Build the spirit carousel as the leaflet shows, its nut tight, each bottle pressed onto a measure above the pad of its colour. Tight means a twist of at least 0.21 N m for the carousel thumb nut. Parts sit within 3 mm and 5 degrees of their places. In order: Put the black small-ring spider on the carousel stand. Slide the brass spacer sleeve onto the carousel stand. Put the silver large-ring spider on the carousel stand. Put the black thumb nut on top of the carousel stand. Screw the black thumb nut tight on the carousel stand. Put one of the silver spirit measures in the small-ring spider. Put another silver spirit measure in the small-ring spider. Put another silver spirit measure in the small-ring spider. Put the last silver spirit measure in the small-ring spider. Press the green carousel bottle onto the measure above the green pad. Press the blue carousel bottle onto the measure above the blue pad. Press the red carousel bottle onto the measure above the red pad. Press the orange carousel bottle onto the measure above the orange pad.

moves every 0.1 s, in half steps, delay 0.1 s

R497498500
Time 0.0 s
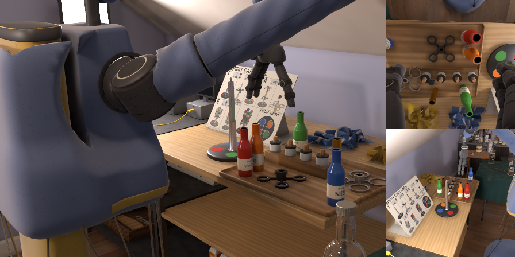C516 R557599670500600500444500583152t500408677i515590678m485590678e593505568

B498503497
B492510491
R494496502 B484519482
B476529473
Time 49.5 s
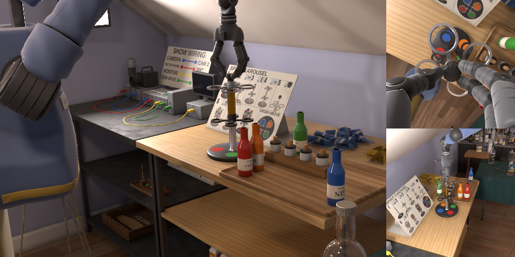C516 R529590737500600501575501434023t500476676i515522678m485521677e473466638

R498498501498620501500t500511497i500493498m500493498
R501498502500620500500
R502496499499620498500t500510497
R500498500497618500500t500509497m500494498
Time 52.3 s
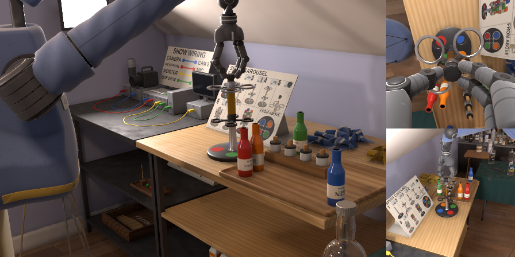C516 R529590737500600500593500537023t500477676i515522678m485522678e503494629

hold
Rt500506498m500495498e496496501
R497498500500494500500t500503499i500498499m500498499e490488503
R499498498500472500500t500499500i500501500m500501500e487482502
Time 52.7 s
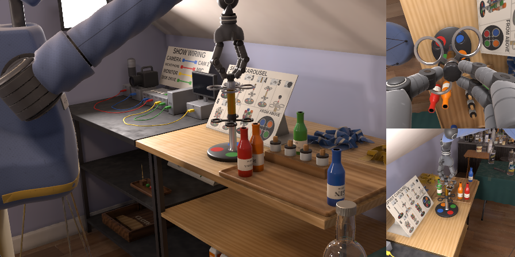C516 R529590737500600500593500537023t500477676i515522678m485522678e502493629

R499498498500444500500t500498500i500502500m500502500
R499498498502418499500t500497500i500502500m500503500
R499498498502402499500t500497500i500503500m500504500e476472505
R499496498500394500500t500497500i500503500m500504500
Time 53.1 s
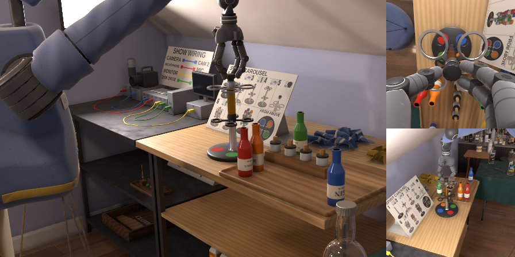C516 R529590736500600501569500573029t500474676i515525678m485524678e499487629

R496496501500392500500e468466514
R500498503501392502500
R501498502501392502500t500499500m500501500e466468515
R500498503502390499500t500499500i500501500m500501500
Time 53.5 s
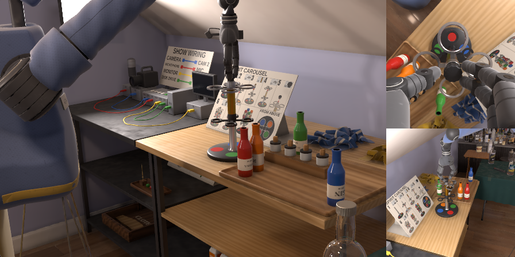C516 R529590736499600500498500600034t500471676i515528678m485527678e492480632

R498496501502388499500t500499500m500501500
R497496502502386499500t500499500e460468520
R498496504500386500500
R498498504500386500500e456470525
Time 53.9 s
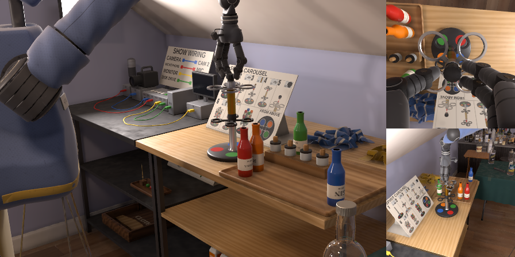C516 R530590736500600499426500567036t500470676i515529678m485528678e482472635

R500498503503384500500
R500498503503382500500e455472524
R498498501502380499500
R495496504502380499500
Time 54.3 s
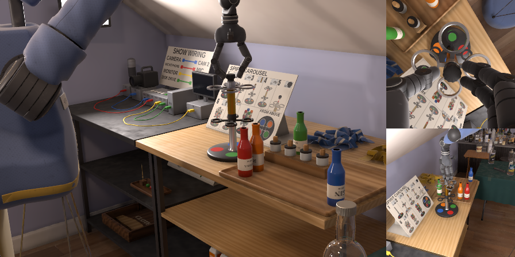C516 R530590737500600499401500489036t500470676i515529678m485528678e472466640

R495496504503380500500
R495498504501384502500
R497498502502396499500e479494518
R497496502502408499500e490498507
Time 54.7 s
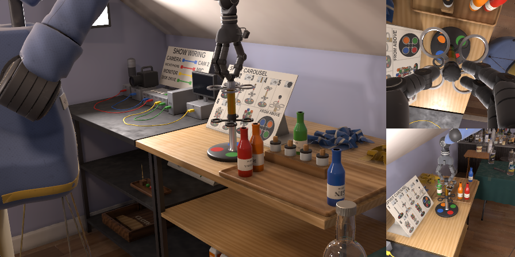C516 R530590737500600499443499418036t500470676i515529678m485528678e464462645

R497498500502414499500e504504499
R494498499500414500500e504504502
R496498501500414500500e506504501
R496496501500414500500e507504500
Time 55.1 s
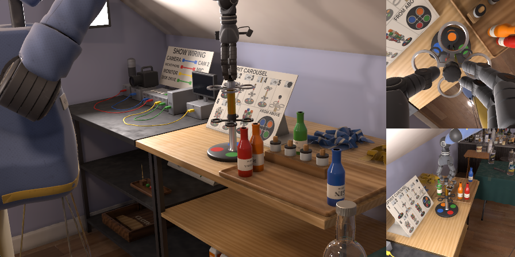C516 R529590737501600500503500400036t500470676i515529678m485528678e463462645

R496498501501416502500e507504500
R497498500501416502500e501502502
R497498500500414500500e501504502
R496496498502414499500e501504502
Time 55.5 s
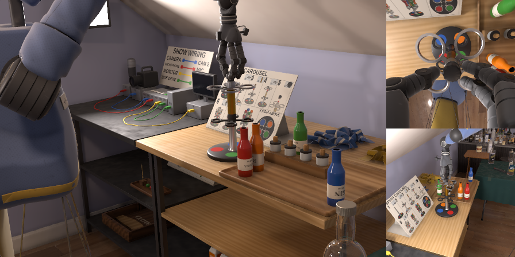C516 R529590737500600500560500420036t500470676i515529678m485528678e463461645

R496496498502416499500e504504499
R497496500500422500500e513506498
R497498500500432500500t500503500i500497500m500497500e522512493
R497500500500458500500t500504500i500495500m500496500e524512492
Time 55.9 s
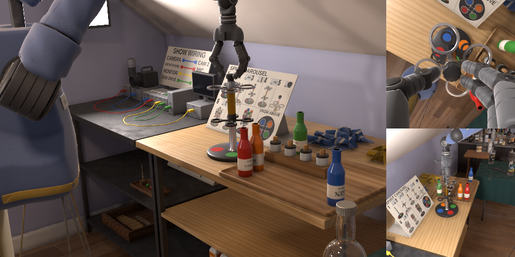C516 R529590737500600500594500467036t500470676i515529678m485528678e464461643

R497500500t500504500m500496500
Rt500504500i500495500m500496500e514508499
R496496501500504500500t500499500i500499500m500501500
R497498502500524500500t500504499i500497499m500497499
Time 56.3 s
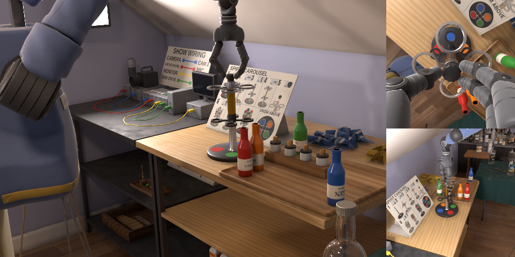C516 R529590737500600501598500479026t500475676i515523678m485524678e467462642

R498498501500552500500t500509497i500493498m500493498
R498498501500582500500t500515495i500489496m500489497
R498498501497606500500m500489497
R500498503497618500500i500490497
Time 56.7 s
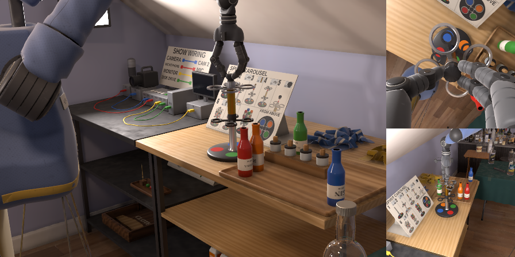C516 R529590737500600501579500439022t500477676i515521677m485523677e473466639

R500498503499620498500t500512496i500491497m500491497
R500498500500620500500t500511497i500492498
R500498500500620500500t500510497m500491498
R500498500497618500500m500492498
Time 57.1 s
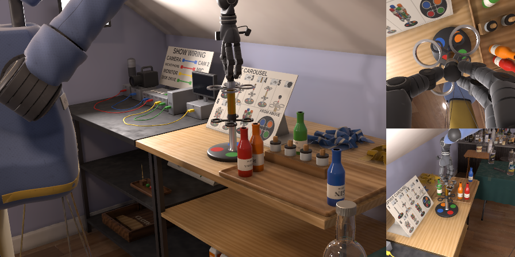C516 R529590737500600501505501400022t500477676i515521677m485522677e484473634

R500498500497616500500t500509497i500494498m500493498
R500498500497614500500t500508497m500494498e536540498
R499498498498614501500t500507497i500495498m500494498
R499500498498612501500
